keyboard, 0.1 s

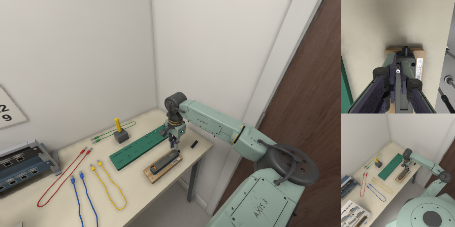R 21 489 432, 0 100 0, 66 0 -75, 5. Base. Camera 567, 0 57 82, 100 0 0

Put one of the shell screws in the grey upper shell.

> f2 x5
